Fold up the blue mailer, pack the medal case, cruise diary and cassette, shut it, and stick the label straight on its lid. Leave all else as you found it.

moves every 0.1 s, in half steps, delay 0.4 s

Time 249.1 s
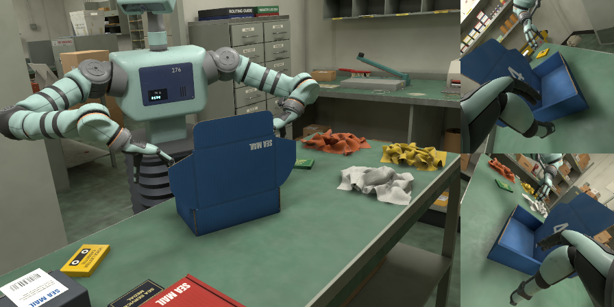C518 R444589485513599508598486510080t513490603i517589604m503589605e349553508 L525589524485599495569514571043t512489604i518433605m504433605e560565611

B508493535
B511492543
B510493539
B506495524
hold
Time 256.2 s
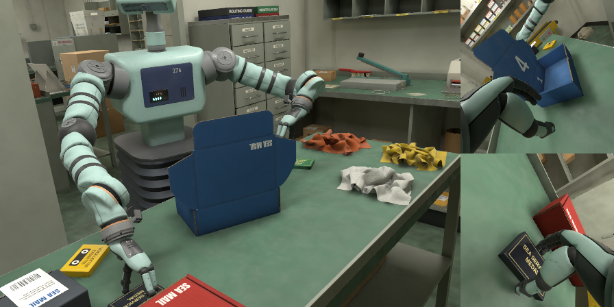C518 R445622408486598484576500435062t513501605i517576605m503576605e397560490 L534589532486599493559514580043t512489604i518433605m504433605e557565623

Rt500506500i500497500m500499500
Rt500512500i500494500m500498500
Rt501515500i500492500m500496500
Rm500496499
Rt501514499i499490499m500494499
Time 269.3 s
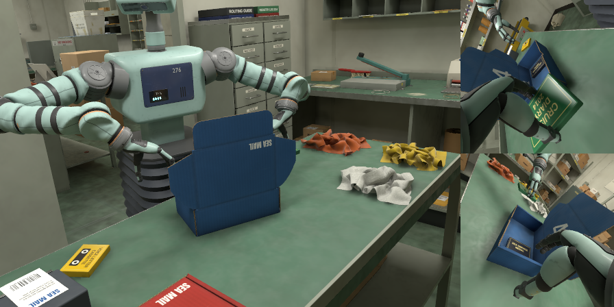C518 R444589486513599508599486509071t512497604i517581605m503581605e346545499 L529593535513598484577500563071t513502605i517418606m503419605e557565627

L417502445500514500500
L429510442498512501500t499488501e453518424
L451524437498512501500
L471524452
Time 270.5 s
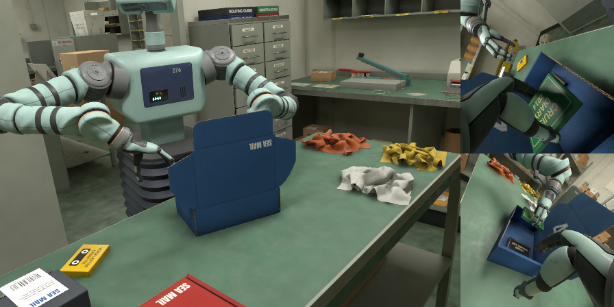C518 R444589486514599508599486509071t512497604i517581605m503581605e346545499 L499598504509598481591499542071t513502605i517418606m503419605e542571586

L504578499
L502560501
L501536504
L501516504
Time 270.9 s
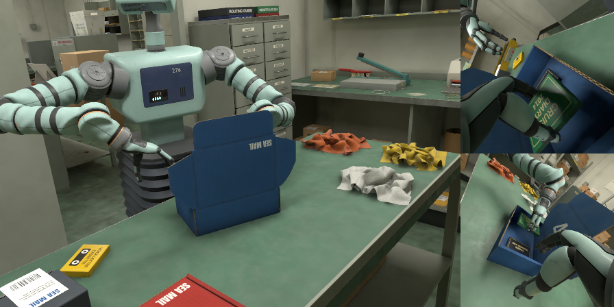C518 R444589486514599508599486509071t512497604i517581605m503581605e346545499 L499609503509598481591499542071t513502605i517418606m503419605e540575587

hold
L501496502
hold
R495498497498502501500t500498500i500503500m500503500 Lt500491501i500504501m501506500
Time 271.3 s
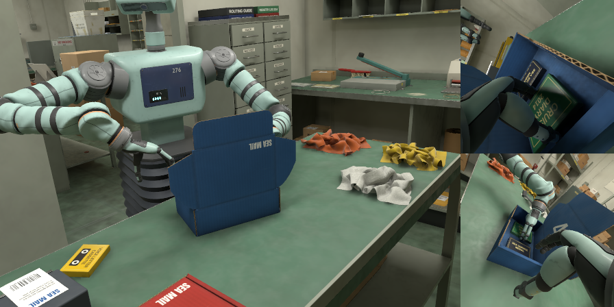C518 R444589486514599508599486509071t512497604i517581605m503581605e346545499 L500621503509598481591500542071t513502605i517418606m503419605e535581589

R470504469493506504500t501493499i500507499m500508500 Lt500497500i500501500m500502500
R445512441488510508500t501493499i500507499m500508500 Lt500501500i500499500m500499500
R433516428486514508500 L499496502t500501500m500498500
R430516424484514509500 L499490502t500501501i500498500m500498500
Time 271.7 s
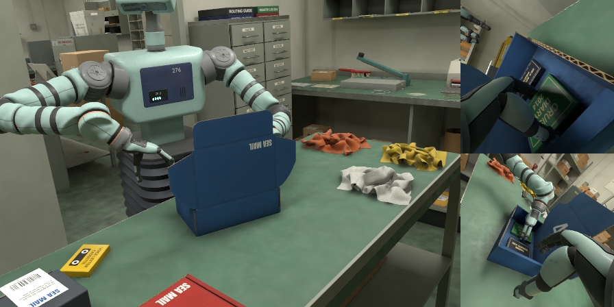C518 R444589486514599508599486509071t512497604i517581605m503581605e346545499 L500621502509598481591499542071t513502605i517418606m503419605e535581589

R430516424484514509500t500499500 L499458504t500502500i500498499m500497500
R433516426484514509500 L498426507t500505499i500497499m500493500
R433516428484514509500 L497414518t500505499i500496499
R436522429484514509500 L494412529501498502500t500505499m500496500e528470504
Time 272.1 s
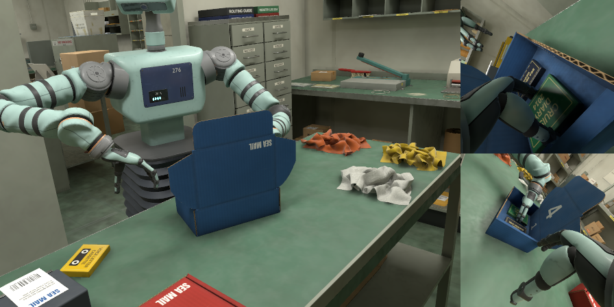C518 R432592472509600498600491502080t513490603i518589604m503589605e341542502 L500621502509598481591500542075t513504605i517416606m504417605e535581589

R444542437486512508500 L502418543502494506500i500496499
R456562450487510506500 L518428553505490509500
R473574472493506504500 L544448552508484514500
R491574492497504503500 L569470544512480519500
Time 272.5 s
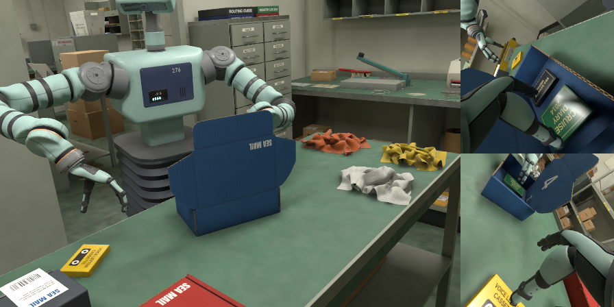C518 R416597454502599486600497492080t513489603i517589604m503589605e337540505 L499606505510598481590499543080t513509604i517414605m504411605e540575588

R500546500 L580480539512478521500
R501514504498500501500 L584486538512476521500
R501500504 L585486536512474521500
L578488532510476520500
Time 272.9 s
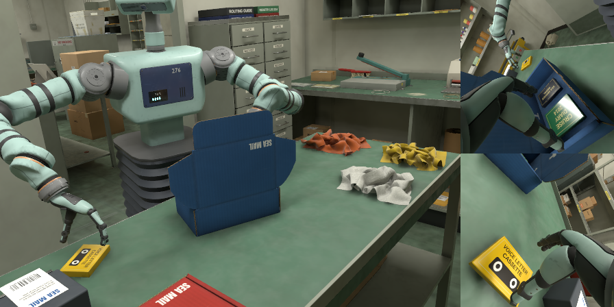C518 R408612445497598480599500486080t513489603i517589604m503589605e337547505 L505592515503599485586505552080t513510603i517412605m504410605e548569595

L545492520505486511500
L515496508
L501498502502500499500
L498498501
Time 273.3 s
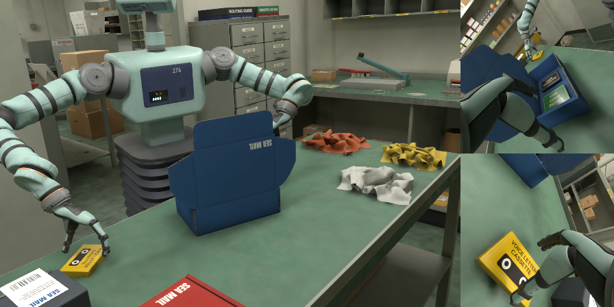C518 R408616444497598479599500486080t513489603i517589604m503589605e338551506 L523589523488599494573513567080t513510603i517412605m504410605e555566608

hold
hold
R501494504
R503494503
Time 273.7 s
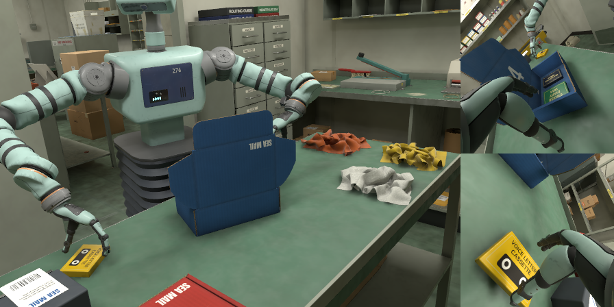C518 R408616444497598479599500486080t513489603i517589604m503589605e338551506 L526589525485599495570514570080t513510603i517412605m504410605e556565612

hold
hold
hold
hold
hold
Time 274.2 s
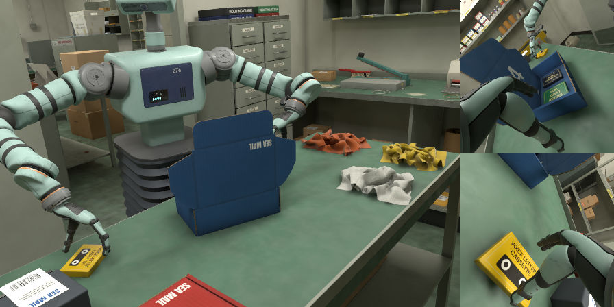C518 R408616444497598479599500486080t513489603i517589604m503589605e338551505 L526589525486599495570514570080t513510603i517412605m504410605e556564612

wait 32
R492500509
R486504515500498500500
R489512512
R495518506
R499520502
R501518502
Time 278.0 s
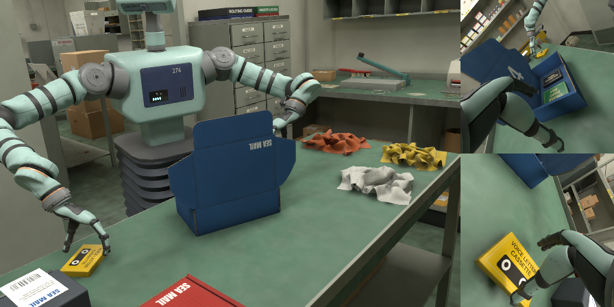C518 R408616445497598479599500486080t513489603i517589604m503589605e338551506 L526589525486599495570514570080t513510603i517412605m504410605e556564612

R501510502
hold
hold
hold
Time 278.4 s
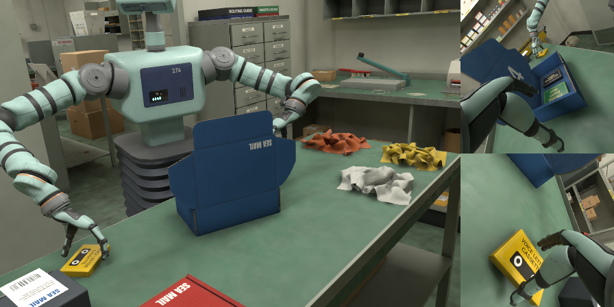C518 R406620446497598480599500486080t513489603i517589604m503589605e337553507 L526589525486599495570514570080t513510603i517412605m504410605e556564612

hold
hold
hold
hold
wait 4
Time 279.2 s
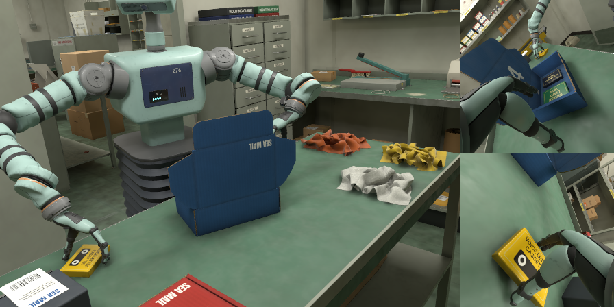C518 R406622446497598480599500486080t513489603i517589604m503589605e338554507 L526589525486599495570514570080t513510603i517412605m504410605e556564612

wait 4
Rt500502501i500496501m500498500
Rt500505501i500491501m500495500
hold
Rt500505501i500494500m500495500
Rt499506500i500495500m500495500
Ri500495500m500495500
Rt500505500i500494500m500495500
Rt500499500i500499500m500495500
Rm500495500
Rm500495500
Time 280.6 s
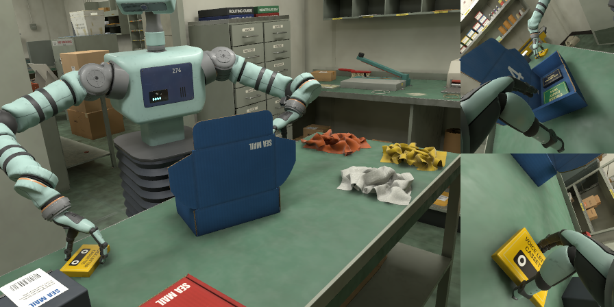C518 R406622446497598480599500486072t513496605i517579605m503583605e338554507 L526589525486599495570514570080t513510603i517412605m504410605e556564612

Rm500495500
Rt500507501i500496501m500499500
Rt500513502i500492501m500499500
Rt500518501i500490500m500497499
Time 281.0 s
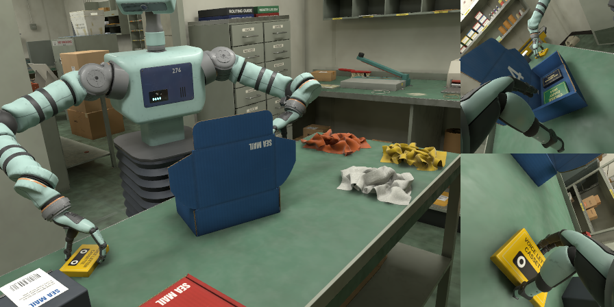C518 R406622446497598480599500486069t513495604i517577605m504576605e338554507 L526589525486599495570514570080t513510603i517412605m504410605e556564612

hold
Ri500490500m500495500
R501494502t501514501
R501466502
R501428504
R505406509500498500500
R511402516500496500500
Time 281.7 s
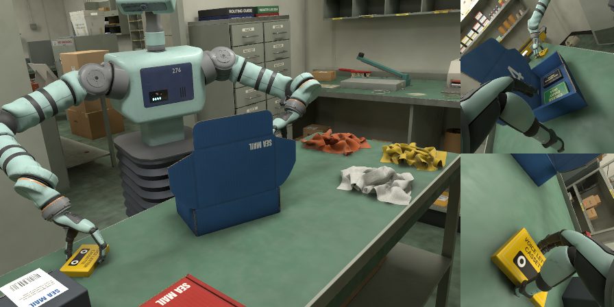C518 R406622446497598480599500486065t512499605i518576605m503577605e338554507 L526589525486599495570514570080t513510603i517412605m504410605e556564612

R530418537500490500500
R549442563500482500500
R560466576500478500500
R565480581500476500500e508496491
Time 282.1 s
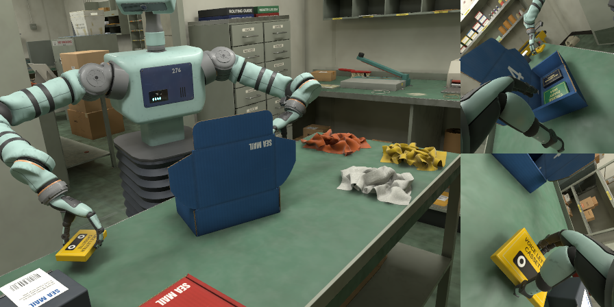C518 R406609447497598479599500487065t513498605i518576605m503577605e335546507 L526589524486599495570514570080t513510603i517412605m504410605e556564612

R566486585502476499500e518506484
R566488585502476499500e522512481
R568488584501474498500e529520477
R570488582501474498500e533532476
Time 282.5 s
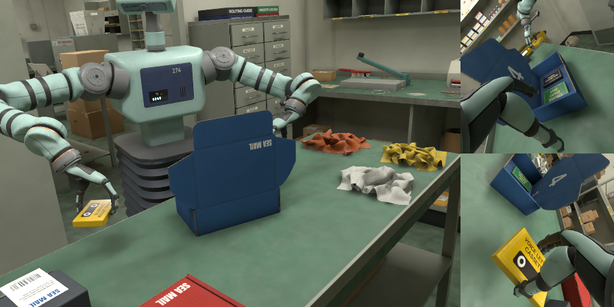C518 R416596458499598478600501498065t513498605i518576605m503576605e335539507 L526589525486599495570514570080t513510603i517412605m504410605e556564612

R576490574500478500500e549536467
R584492565500480500500e568542462
R590496553502482499500 Le495508497
R597496541502486499500
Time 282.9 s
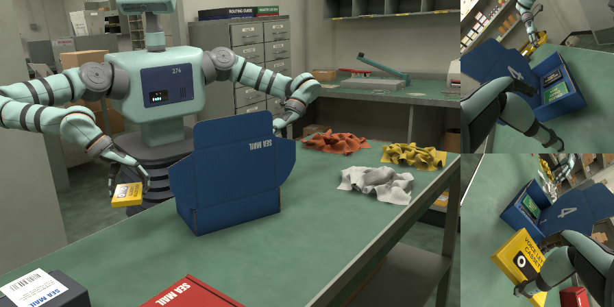C518 R431594476503598479599500517065t513498605i518576605m503576605e339540503 L526589525486599495570514570080t513510603i517412605m504410605e556565612

R599500534499488498500
R600502529499488498500
R591514513499490498500
R579526494499492498500
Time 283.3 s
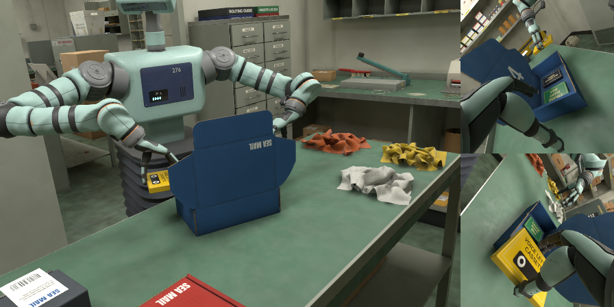C518 R449593491506598480595501532065t513498605i518576605m503576605e353549496 L526589525486599495570514570080t513510603i517412605m504410605e556565612

R549522490
R515506496499498498500
R498498499
hold
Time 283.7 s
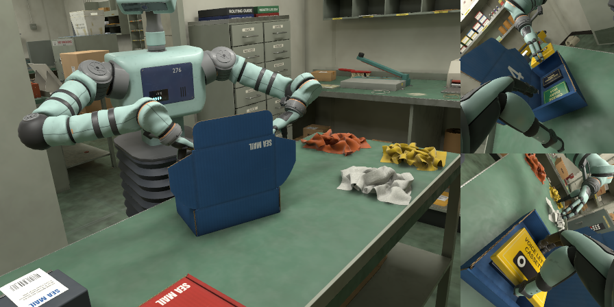C518 R471595496508598481591500541065t513498605i518576605m503576606e375556490 L527589525486599495570514570080t513510603i517412605m504410605e556565612

hold
hold
hold
R498498499
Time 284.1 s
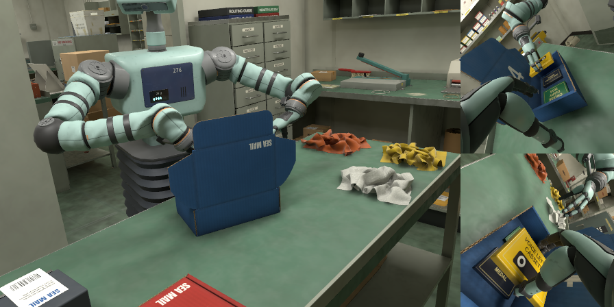C518 R478598495509598481590500543065t513498605i518576605m503576606e381559490 L527589525486599495570514570080t513510603i517412605m504410605e556565612

hold
hold
hold
hold
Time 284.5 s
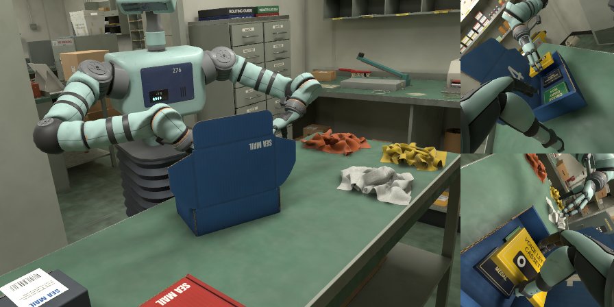C518 R478598494509598481590500543065t513498605i518576605m503576606e381559490 L527589525486599495570514570080t513510603i517412605m504410605e556565612

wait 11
Rt499514501i499490500
hold
hold
hold
hold
hold
hold
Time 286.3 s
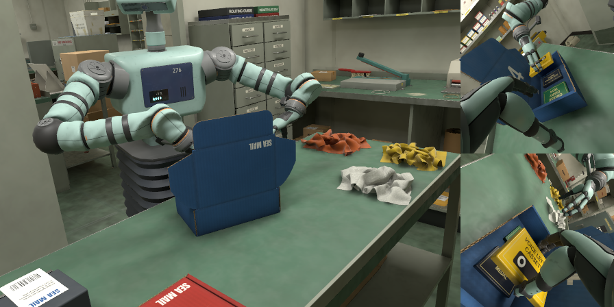C518 R478598494509598481590500543065t512498605i517576605m503576605e381559490 L527589525486599495570514570080t513510603i517412605m504410605e556565612

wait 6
Rt501514501
hold
R498500501
R499520498
R502548493
R502562493
R503562495
R499552498
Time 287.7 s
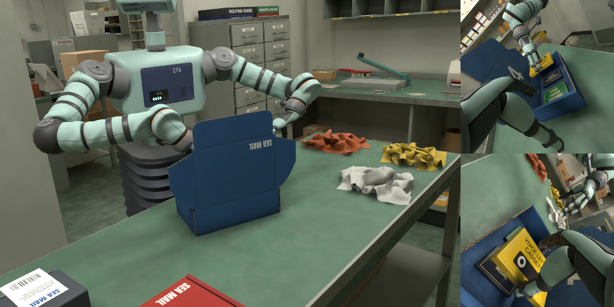C518 R478599494509598481590500543065t512498605i517576605m503576606e381559490 L527589525486599495570514570080t513510603i517412605m504410605e556565612

R498538501
R499520502
hold
hold
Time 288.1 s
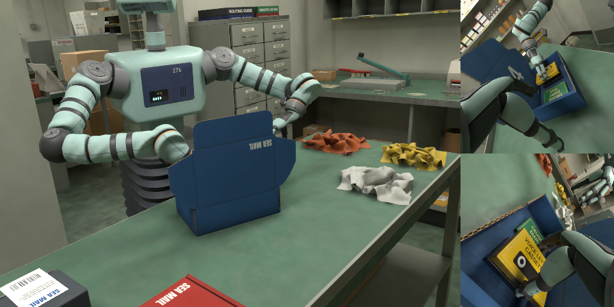C518 R478611492509598481590500543065t512498605i517576605m503576606e382566493 L527589525486599495570514570080t513510603i517412605m504410605e556565612

hold
hold
hold
hold
hold
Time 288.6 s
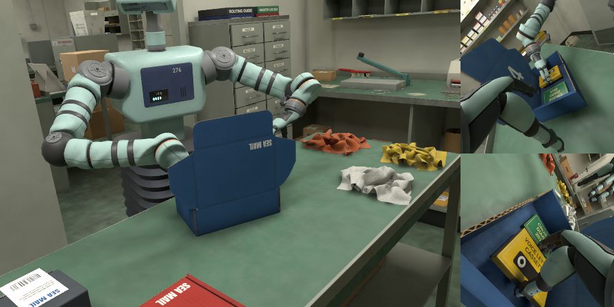C518 R478617492509598481590500543065t512498605i517576605m503576605e382569494 L527589525486599495570514570080t513510603i517412605m504410605e556565612

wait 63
Rt502513501
hold
hold
hold
hold
hold
hold
hold
hold
hold
Rt500511501i500491500m500496500 L493482492489506491500t500494501i500502500m500502500
Rt500505501i500496500m500498500 L491468482476512482500t500491501i500505501m500508500
Rt500499500i500501500m500501500 L488464481473516479500t500491501m500511500
R499492502t500499500 L488464479473516479500t500494500m500505500
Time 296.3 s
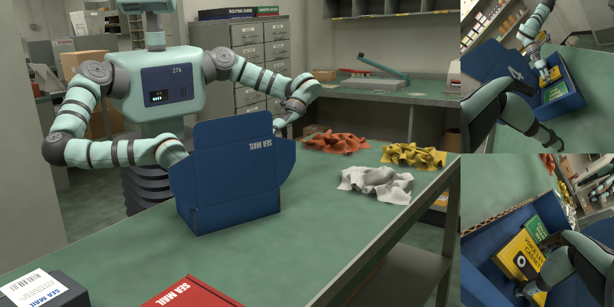C518 R478617492509598481590500543065t513498605i517576605m503576606e382569494 L527589525486599495570514570080t513510603i517412605m504410605e556565612

R495458506t500499500i500502500m500502500 L488464479473514479500t500497500m500505500
R493422512t500498500i500502500m500503500 L490464480473514479500
R486410525t500496500i500506500m500506500 L488464481473514479500t500498500i501494498m500501500
R479410535498498499500t500495499i500509500m500509500 L488466481473514479500t500494501i500496499m500501500
